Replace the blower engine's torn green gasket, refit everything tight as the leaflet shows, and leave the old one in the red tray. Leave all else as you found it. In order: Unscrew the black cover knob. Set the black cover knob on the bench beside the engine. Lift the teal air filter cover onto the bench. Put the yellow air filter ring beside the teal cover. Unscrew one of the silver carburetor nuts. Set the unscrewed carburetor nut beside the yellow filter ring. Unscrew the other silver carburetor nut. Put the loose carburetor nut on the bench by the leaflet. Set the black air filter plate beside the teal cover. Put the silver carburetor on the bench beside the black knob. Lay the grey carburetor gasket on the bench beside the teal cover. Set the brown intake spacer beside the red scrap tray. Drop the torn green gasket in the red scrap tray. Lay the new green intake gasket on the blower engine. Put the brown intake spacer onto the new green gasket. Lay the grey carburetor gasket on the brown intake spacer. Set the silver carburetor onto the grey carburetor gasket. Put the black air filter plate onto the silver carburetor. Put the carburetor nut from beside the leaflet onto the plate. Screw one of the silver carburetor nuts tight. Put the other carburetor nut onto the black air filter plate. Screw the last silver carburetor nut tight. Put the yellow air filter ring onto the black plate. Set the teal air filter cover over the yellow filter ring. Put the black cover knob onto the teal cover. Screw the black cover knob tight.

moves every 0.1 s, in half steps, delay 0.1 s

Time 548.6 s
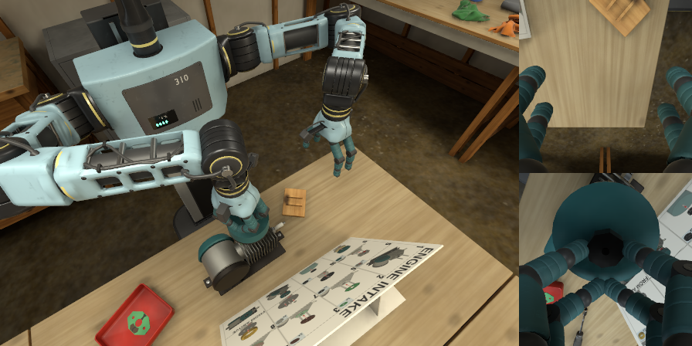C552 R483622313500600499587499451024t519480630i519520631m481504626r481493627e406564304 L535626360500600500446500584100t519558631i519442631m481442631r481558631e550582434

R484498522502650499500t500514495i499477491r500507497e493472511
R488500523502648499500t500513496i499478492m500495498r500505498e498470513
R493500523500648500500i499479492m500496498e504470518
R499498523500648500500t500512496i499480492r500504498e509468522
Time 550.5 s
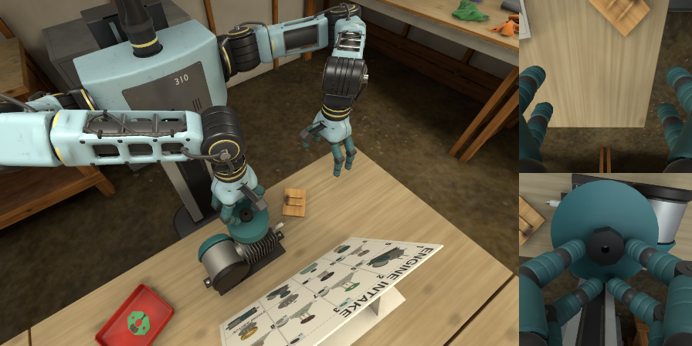C552 R482622321500600500426500433034t519475631i519525631m481511627r481488628e407552311 L535626360500600500446500584100t519558631i519442631m481442631r481558631e550582434

R489498478499362498500m500509502r500491502e490532476
R493500477499354498500m500506502e491532478
R495500478498352501500e495534478
R502500479498352501500e503534482
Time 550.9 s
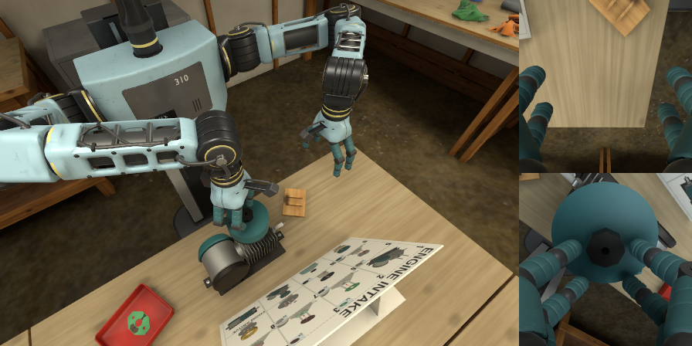C552 R480622318500600500485500401039t519473631i519527631m481524630r481475631e405557307 L535626360500600500446500584100t519558631i519442631m481442631r481558631e550582434

R506500479498350501500m500501500r500499500e506534486
R510500480500350500500e509532489
R514500485500350500500e512530492
R517498488500352500500e520528496
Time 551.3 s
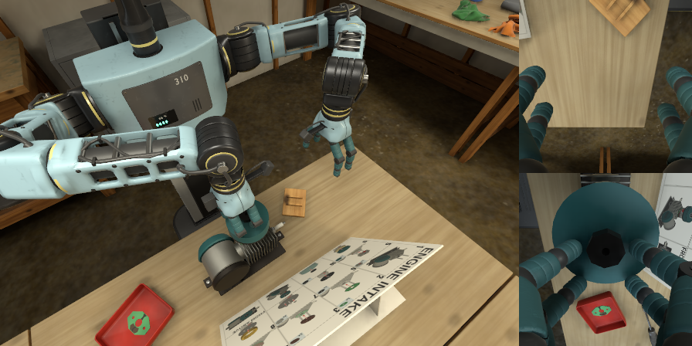C552 R481622314500600500564500423038t519473631i519527631m481526631r481474631e405562304 L535626360500600500446500584100t519558631i519442631m481442631r481558631e550582434

R519498494500352500500e520528498
R520500498500352500500e523526501
R520500504500350500500e524524503
R519500507499350498500e524520503
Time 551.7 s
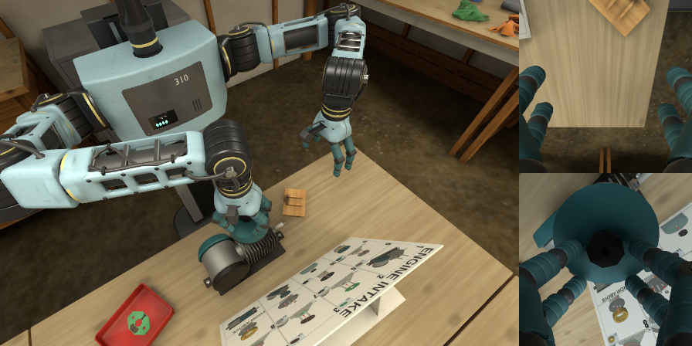C552 R485622313500600500600500497038t519473631i519527631m481526631r481474631e408567304 L535626360500600500446500584100t519558631i519442631m481442631r481558631e550582434

R517498514499350498500e522518503
R514500517499352498500e522518503
R510500520498352501500e516518503
R507500521498352501500e516516503
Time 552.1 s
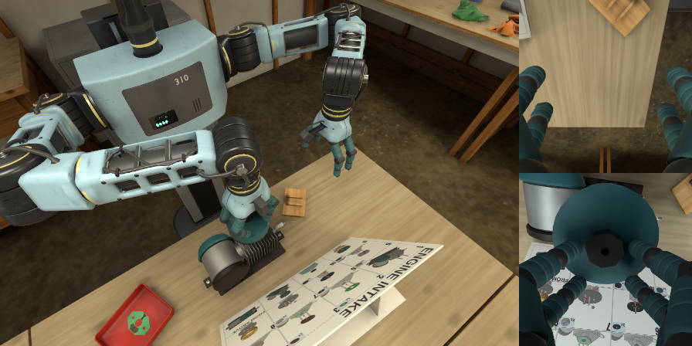C552 R488622314500600500569500573038t519473631i519527631m481526631r481474631e412570304 L535626360500600500446500584100t519558631i519442631m481442631r481558631e550582434

R503498524500350500500e513516502
R497498524500350500500e504514499
R493498523499350498500e503514497
R486500521499352498500e498514494
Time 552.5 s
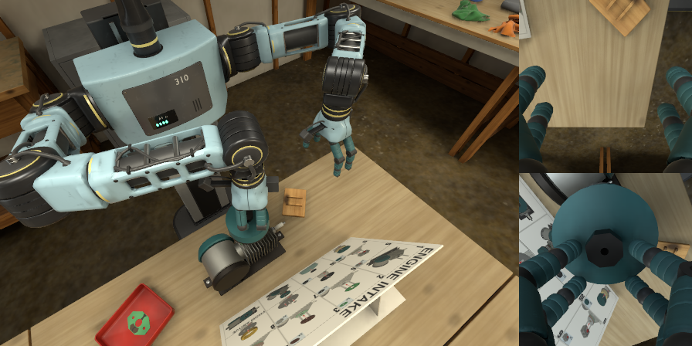C552 R490622318500600500491500600038t519473631i519527631m481526631r481474631e414572305 L535626360500600500446500584100t519558631i519442631m481442631r481558631e550582434

R483500520500352500500e494514494
R480500515500352500500e491514492
R477498514500350500500e489514491
R480498509500376500500e487510492
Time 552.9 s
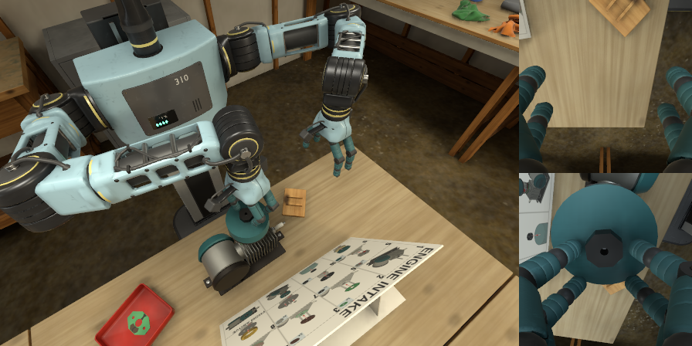C552 R488622321500600500420500560038t519473631i519527631m481526631r481474631e413574304 L535626360500600500446500584100t519558631i519442631m481442631r481558631e550582434

R485500505500420500500e494506495
Re499506498
hold
hold
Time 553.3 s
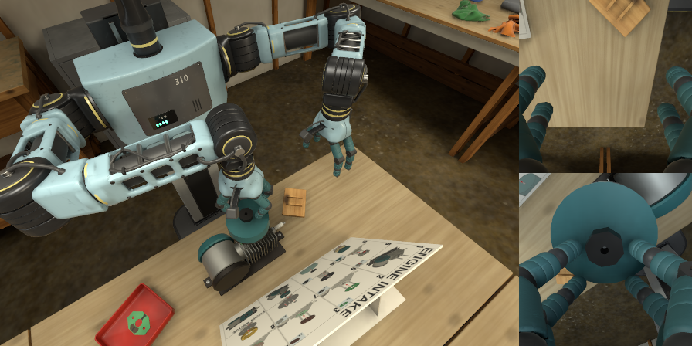C552 R485622322500600500400500509038t519473631i519527631m481526631r481474631e411575302 L535626360500600500446500584100t519558631i519442631m481442631r481558631e550582434

hold
Rt500505500i500494500m500495500r500504500
hold
R496498501500502500500t500506500i500494500m500495500r500504500
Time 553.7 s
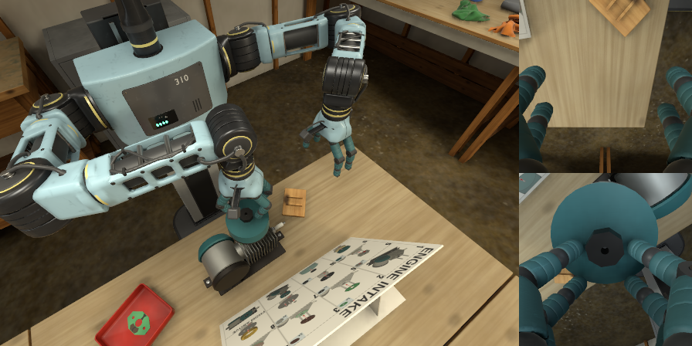C552 R485622322500600500400500508034t519475631i519525631m481524631r481475631e411576302 L535626360500600500446500584100t519558631i519442631m481442631r481558631e550582434

R498498501500510500500t500506500i500494500m500495500r500504500
R504498499500548500500t500501499i500499499r500504500
R511498496500594500500t500502499i500497499m500499500r500501500
R514500491500628500500t500515494i500477491m500481492r500519493e516488510
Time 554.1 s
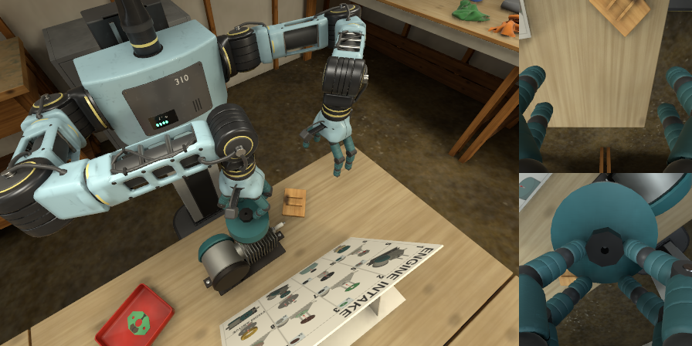C552 R486622322500600500404500529028t519478631i519522631m481519631r481480631e412576303 L535626360500600500446500584100t519558631i519442631m481442631r481558631e550582434

R515498489500644500500t500528487i500461478m500464479r500535480e514486510
R512498484497648499500t500536479i500452463m500457466r500543467e509482510
R508498481497650499500t500533482i500455468m500472479r500528479e509486508
R503496478499650498500t500530485i500457472m500476483r500524483e501488504
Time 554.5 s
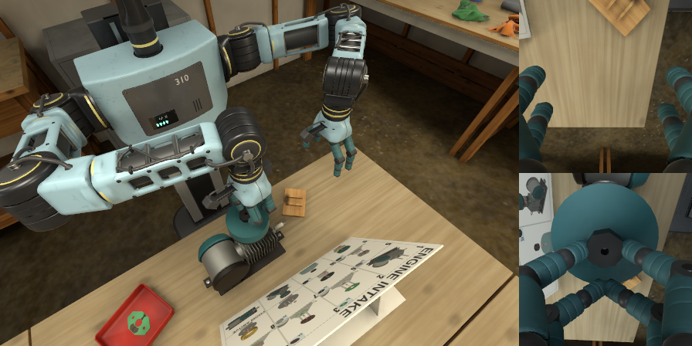C552 R489623320500600500447500585023t518480630i519519631m481504625r481495625e414574304 L535626360500600500446500584100t519558631i519442631m481442631r481558631e550582434

R499496477500650500500t500528487i500460475m500478486r500522486e497486503
R493496477500648500500t500527488i500461477m500480487r500520487e494486502
R489496478500648500500t501526489i500462479m500481489r500519489e492484501
R483496480500648500500t501525489i500464480m500482489r500518489e487484498
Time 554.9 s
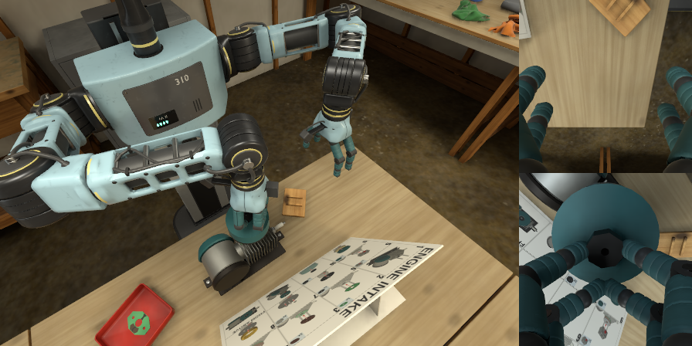C552 R489623316500600500528500596023t518480630i519519631m481504625r481494625e413572304 L535626360500600500446500584100t519558631i519442631m481442631r481558631e550582434

R480496483500650500500t500524490i500465481m500483490r500517490e484486497
R477496488500650500500t500522491i500466482m500485491r500515491e482484497
R474496491500650500500t500521492i500468484m500487493r500514493e480482498
R472496496500648500500t500520493i500469486m500488494r500512494e480480498
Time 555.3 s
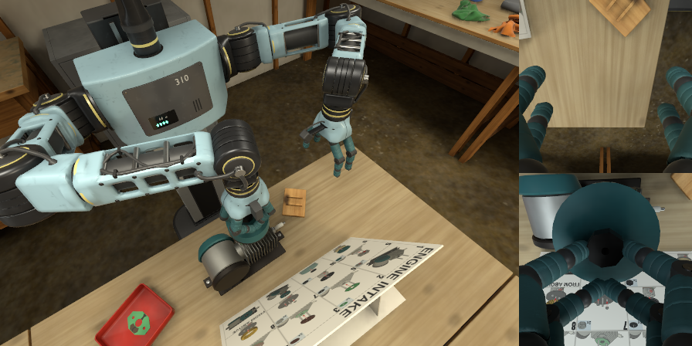C552 R487623313500600500590500543024t518480630i519520631m481504626r481494626e411569304 L535626360500600500446500584100t519558631i519442631m481442631r481558631e550582434

R471498503500648500500t500519493i500470486m500489494r500511494e481478500
R473498507500648500500t500518493i500472487m500491495r500510495e482478502
R474498510500650500500t500515495i500474489m500493497r500507497e484476503
R478498516502650499500t500513496i500477491m500496498r500505498e487474506
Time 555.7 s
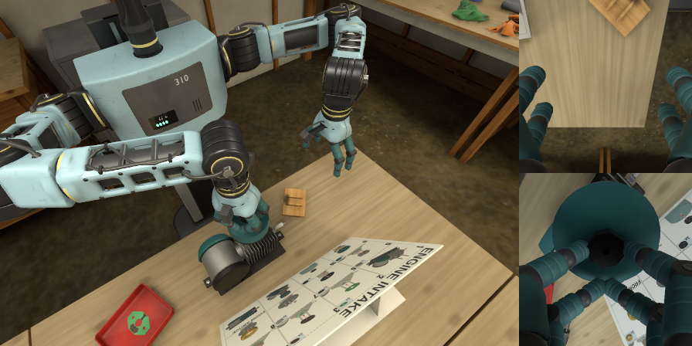C552 R483623313500600499592499461024t518481631i519521631m481505626r481493626e407565304 L535626360500600500446500584100t519558631i519442631m481442631r481558631e550582434

R481498519502650499500t500512496i500479492m500497499r500503499e490474507
R484498522502650499500t501511496i499480492m500499499r500502499e495472512
R489498525502650499500t501510497i499482494m500500499r500501500e499470515
R493498525500648500500i499483494m500501500r500499500e504470518
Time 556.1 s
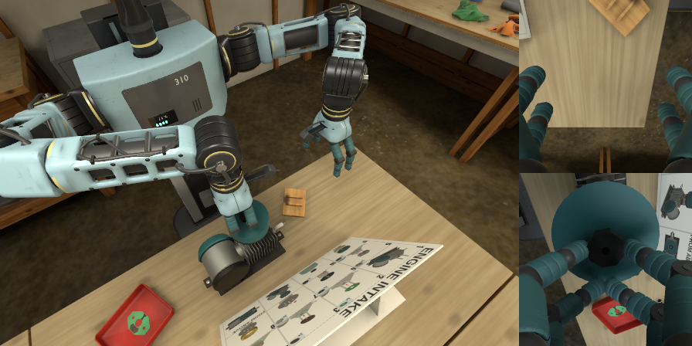C552 R480623316500600500532499405025t519480631i519521631m481506627r481493627e405561305 L535626360500600500446500584100t519558631i519442631m481442631r481558631e550582434

R500498525500648500500i499483494e509470520
R503498524500648500500t500511497i499481493m500498500r500502499e514470523
R507498521502642499500i499480493m500497499e517470526
R507498515502604499500t500512496i499479492r500504498e512478519
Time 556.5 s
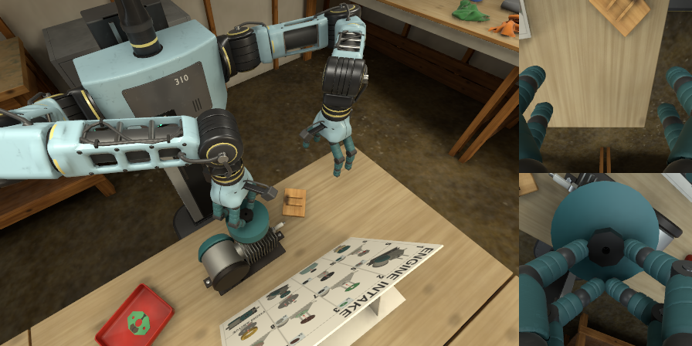C552 R481623320500600499451499413025t519480631i519521631m481506627r481492627e406555308 L535626360500600500446500584100t519558631i519442631m481442631r481558631e550582434

Rt500511496i499481493r500502499e508488512
Rt500510497i499482494m500499500r500501500
Ri500483494m500501500r500499500
R496498501t500509497
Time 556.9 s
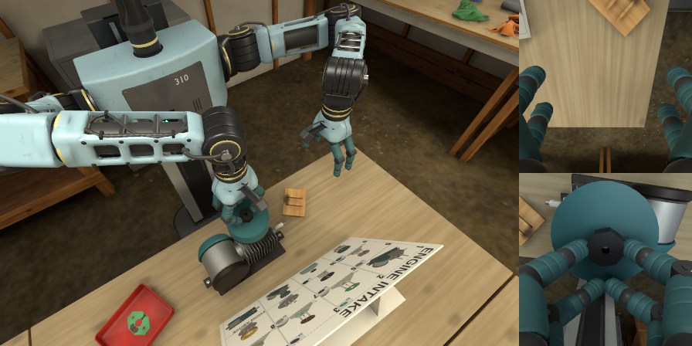C552 R482623321500600500424500435025t519480631i519521631m481506627r481492627e407552311 L535626360500600500446500584100t519558631i519442631m481442631r481558631e550582434

Ri500484494m500501500r500499500
hold
Rt500512497i500480493m500497499r500503499
R494496502t500513496i500478492m500494498r500506498
Rt500514496i500477491
Rt500513496i500480492m500497499r500503499
Rt499511497i500483494m500500499r500499500
Rt499509497i500486495m500503501r500497501
Rt500507498i500488496m500505502r500495502
Rt500507498i500489496
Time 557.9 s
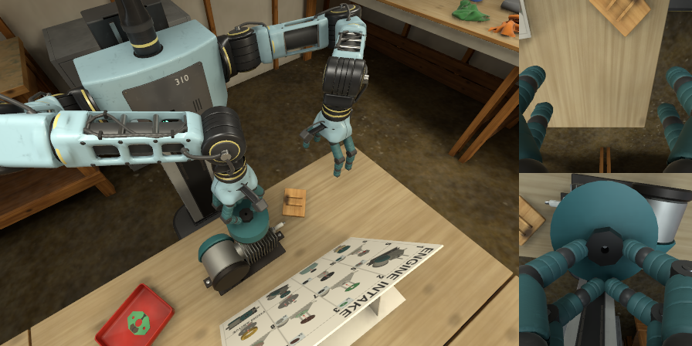C552 R482622321500600500424500435025t519479631i519520631m481507627r481491627e407552311 L535626360500600500446500584100t519558631i519442631m481442631r481558631e550582434

Rt500504499i500494498m500501500r500499500
Rt499500500i500499500m500497499r500503499
Rt500498500i500502500m500499499r500501499
R496498501497498499500t500496500i500504500m500502500r500498500
R493498498497474499500t500493499i500507499m500511501r500490501
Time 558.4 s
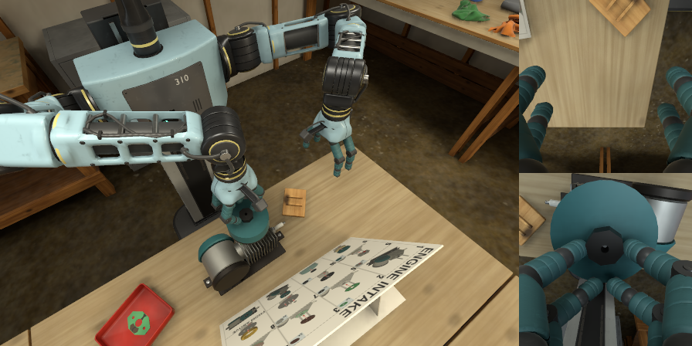C552 R482622321500600500424500435028t518478632i519522632m481508627r481490628e407552311 L535626360500600500446500584100t519558631i519442631m481442631r481558631e550582434

R491500490500428500500t500495499i500505499m500514502r500487502
R489500485500388500500t500498500i500502500m500513503r500488503
R489500478500364500500t500501500m500509502r500492502e490534474
R493500477500354500500m500506501r500495501e491532478
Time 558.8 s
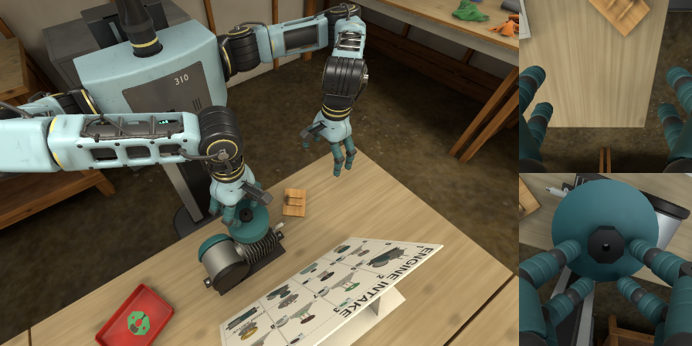C552 R481622320500600500447500415039t519472631i519527631m481520629r481479629e406555309 L535626360500600500446500584100t519558631i519442631m481442631r481558631e550582434

R495498477500352500500m500504501r500497501e496532480
R502500479500350500500e501534483
R506500479500350500500e506534486
R510500480500350500500e512532490
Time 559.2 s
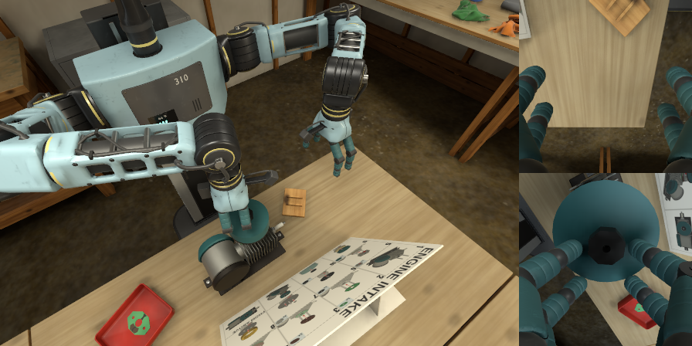C552 R480622316500600500527500404038t519473631i519527631m481526631r481474631e404560305 L535626360500600500446500584100t519558631i519442631m481442631r481558631e550582434

R514500485500352500500e517530493
R515500489498352501500e520528496
R519498494499352498500e520526498
R520498498499350498500e523524501
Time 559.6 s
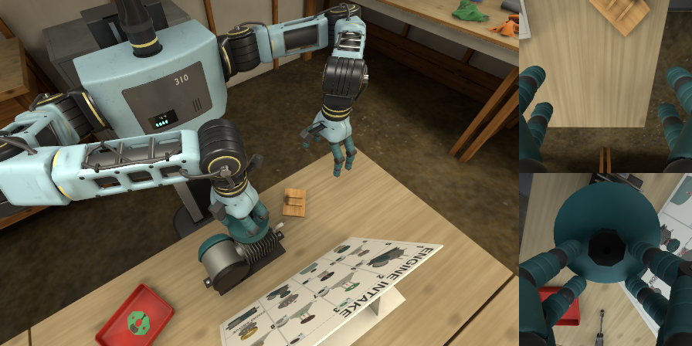C552 R483622313500600500590500456038t519473631i519527631m481526631r481474631e407565304 L535626360500600500446500584100t519558631i519442631m481442631r481558631e550582434

R520498504500350500500e524524503
R519500508498350501500e525520505
R517500514498352501500e525520505
R514500517500352500500e520518504
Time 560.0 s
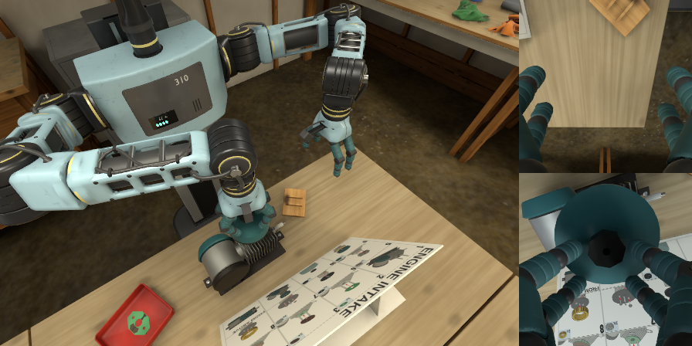C552 R486622313500600500592500538038t519473631i519527631m481526631r481474631e410568304 L535626360500600500446500584100t519558631i519442631m481442631r481558631e550582434

R510500520500352500500e518518503
R507498521500350500500e513516502
R503498522500350500500e509514501
R497500524500350500500e506514500
